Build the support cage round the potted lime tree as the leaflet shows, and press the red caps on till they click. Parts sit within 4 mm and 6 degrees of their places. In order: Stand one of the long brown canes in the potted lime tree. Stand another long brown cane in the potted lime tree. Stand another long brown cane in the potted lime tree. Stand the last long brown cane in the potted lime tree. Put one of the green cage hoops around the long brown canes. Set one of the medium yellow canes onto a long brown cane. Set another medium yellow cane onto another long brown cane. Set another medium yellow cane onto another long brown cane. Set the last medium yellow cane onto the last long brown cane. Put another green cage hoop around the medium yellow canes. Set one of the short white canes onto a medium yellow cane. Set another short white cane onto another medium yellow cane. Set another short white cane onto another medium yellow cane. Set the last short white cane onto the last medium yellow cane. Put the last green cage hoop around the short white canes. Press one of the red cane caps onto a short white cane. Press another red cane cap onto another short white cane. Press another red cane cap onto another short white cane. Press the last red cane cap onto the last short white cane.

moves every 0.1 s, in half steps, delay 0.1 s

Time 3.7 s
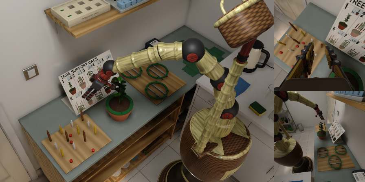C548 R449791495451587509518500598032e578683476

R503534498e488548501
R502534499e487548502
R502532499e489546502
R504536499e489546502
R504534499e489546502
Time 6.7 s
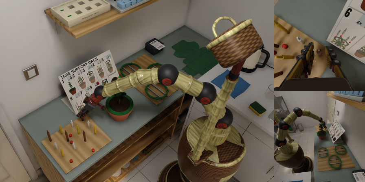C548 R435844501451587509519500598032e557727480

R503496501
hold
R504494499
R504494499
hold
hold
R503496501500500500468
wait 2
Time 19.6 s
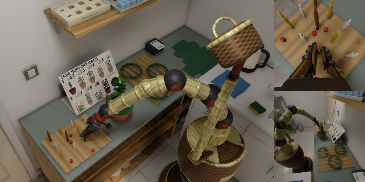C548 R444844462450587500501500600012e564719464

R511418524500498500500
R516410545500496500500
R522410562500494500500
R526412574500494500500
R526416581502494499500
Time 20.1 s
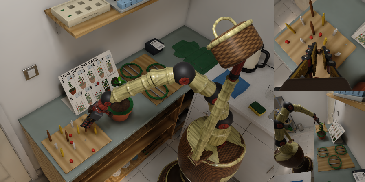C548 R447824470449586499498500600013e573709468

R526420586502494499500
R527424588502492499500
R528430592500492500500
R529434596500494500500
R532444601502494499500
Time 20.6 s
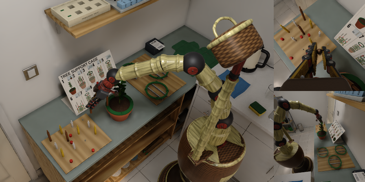C548 R453805492450586496492500600012e584702477

R533452603502494499500
R537464605502494499500
R541476607500494500500
R545490607501494502500
R553500604503494501500
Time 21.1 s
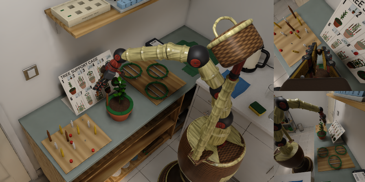C548 R461794518450587493486500599012e589700487

R564516592502492499500
R573528576502492499500
R577540550502494499500
R576544526502494499500
R565544504
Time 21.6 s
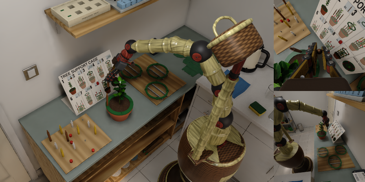C548 R477800539451586490480500598012e595699495

R554540495500496500500
R543534488
R532524490
R520512494
hold
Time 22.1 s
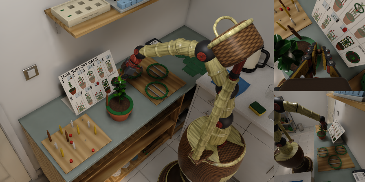C548 R489810538451586489477500597012e600698494

hold
hold
hold
R502496496
R503498493
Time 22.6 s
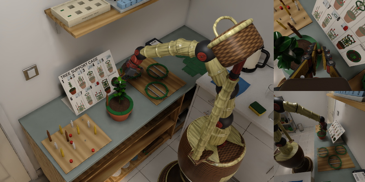C548 R490811538451586489477500597012e601698494

R502502492
R504506495
R503508498
R504508499
R503508501
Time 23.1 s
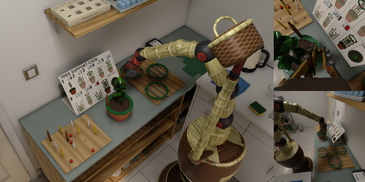C548 R490813537451586489477500597012e600699494

R503508501
R503508498
R503510498
R503508498
R502508499
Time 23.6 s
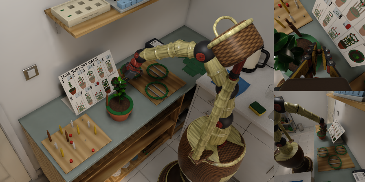C548 R490816537451587489477499597012e599700495

R502506499
R502504499
hold
R503496498
hold
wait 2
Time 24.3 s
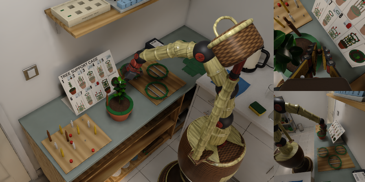C548 R490817537451587489477499597012e599700495

hold
hold
R502496499500500500513
hold
hold
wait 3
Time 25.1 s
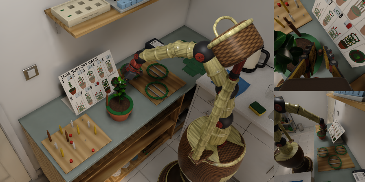C548 R490817537451587489477499597025e598700495

R504496499
hold
hold
hold
hold
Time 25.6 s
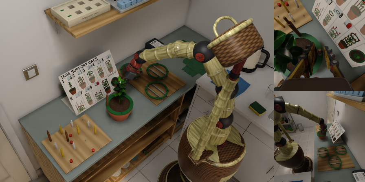C548 R490817537451587489477499597025e599700495

hold
hold
hold
R528480505
R551464511
R555442514
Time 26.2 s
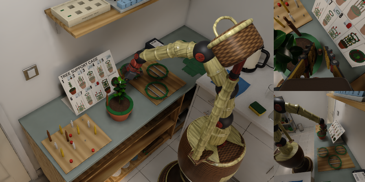C548 R491817537451587489477499597025e600700495

R538436510500502500500
R508428509500506500500
R483430507499506498500
R448432501499506498500
R423442494499506498500
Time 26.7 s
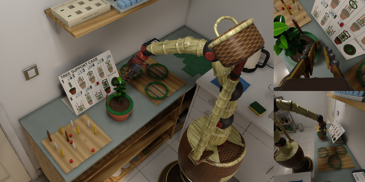C548 R497801540450586491480499598025e608694491

R405458480500508500500
R398470467501508502500
R402482448499506503500
R410490430499506503500
R423502417499506503500
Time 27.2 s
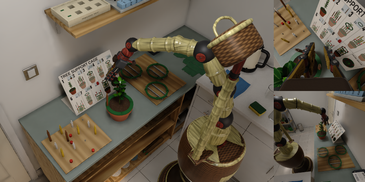C548 R474792535451587493486500599025e596698491

R430508410499506503500
R438516404499506503500
R441522402499506503500
R446528401
R449534402498504501500
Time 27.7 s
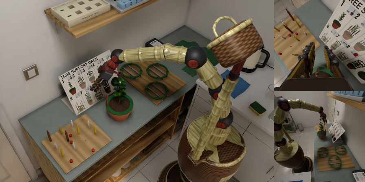C548 R455796513450587496491500600025e586702485

R450538404498506501500
R451542405498506501500
R454544406500506500500
R456548406
R458550408499504503500
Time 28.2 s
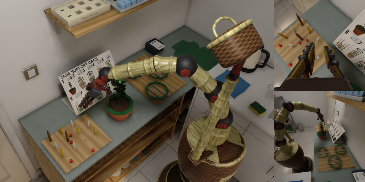C548 R441806489451587498496500600025e574708476

R460550411499504503500
R464544418499504503500
R468538427
R474534440498502501500
R480526453
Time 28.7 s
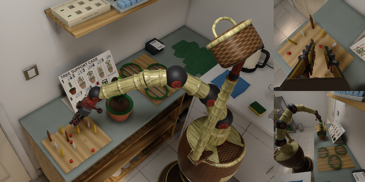C548 R431819467450587500500499600025e563717467

R489512473
R499500488
hold
R504496499
hold
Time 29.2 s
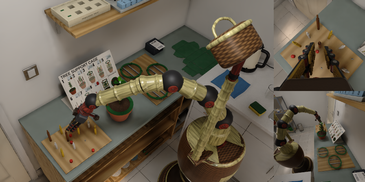C548 R427823461450587500500500600025e560721464

R493510500500500500507
R478532500
R468554500
R464562500
R471558500
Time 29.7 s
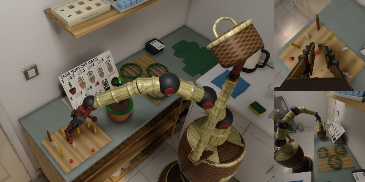C548 R423829461451587500500500600025e555727464

R481550501
R488542501
R493532500
R497522499
hold
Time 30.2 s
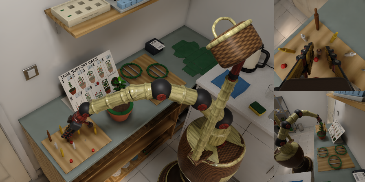C548 R418843461451587500500500600032e548737464

hold
R504496499
hold
hold
hold
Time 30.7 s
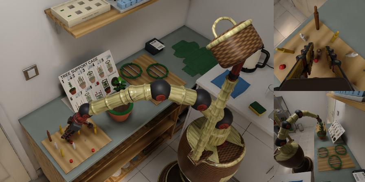C548 R417845461450587500500500600032e548738464

R503494501500502500468
hold
hold
hold
R503496498
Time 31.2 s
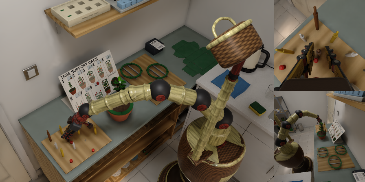C548 R417844461450587500501500600027e548738464

hold
hold
hold
hold
hold
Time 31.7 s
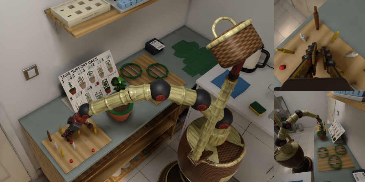C548 R417844461450587500501500600012e548738464

hold
hold
R503474501
R506450501
R515430504
R530430509501502502500
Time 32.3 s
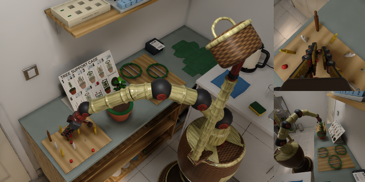C548 R417839461450587500501500600012e549736464

R554432516500506500500
R574434525500508500500
R591438535500508500500
R598446542501510497500
R602454547501510497500
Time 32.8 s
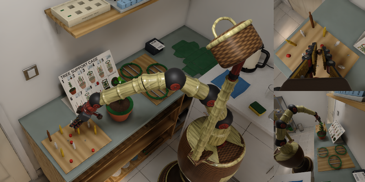C548 R434823467449586503506500600012e563719466

R601460550501510497500
R604468551501510497500
R605470552501510497500
R606476554501510497500
R606478554501510497500
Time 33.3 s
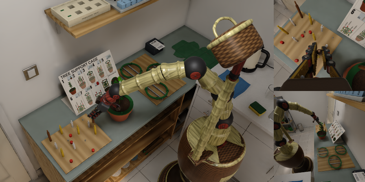C548 R459815480450586507514500599012e584703469

R608484553501512497500
R606486550502512499500
R601488546502510499500
R593490541501508497500
R578490537501506497500
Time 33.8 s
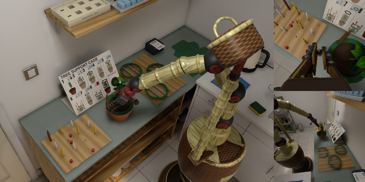C548 R485811492450586512523500597012e604694471

R566494530
R552494523
R541496518502502499500
R524494510
hold
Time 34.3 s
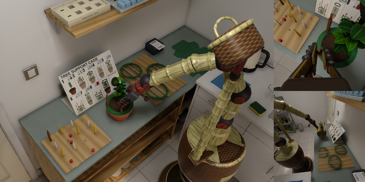C548 R498811498451586513525499597012e616690471

hold
hold
hold
R506498501
R506502501
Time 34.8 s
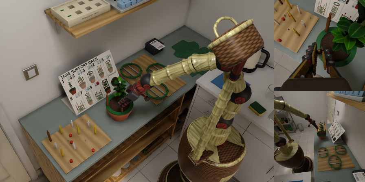C548 R498810498452586514525499597012e617690471

R506504501
R506506501
R504508499
R503510501
R502508499
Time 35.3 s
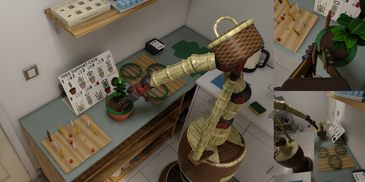C548 R499813499452586514525499597012e616691472

R503496501
hold
hold
hold
hold
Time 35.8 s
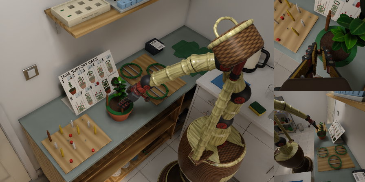C548 R499813499452586514525499597012e616691472

hold
R503494498
R503490498
R500490500
R497492499
hold
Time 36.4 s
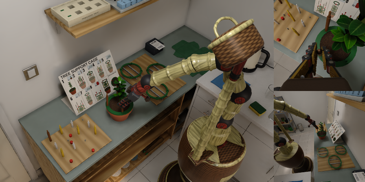C548 R499812499452586514525499597012e617690472

hold
hold
hold
R503498501
R503500501
R503504501
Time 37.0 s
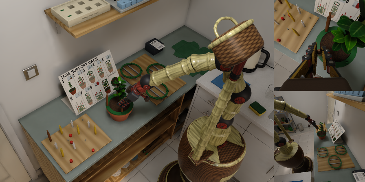C548 R498812499452586514525499597012e616691472

R504506499
R504508499
R503508498
R502508499
R502508499
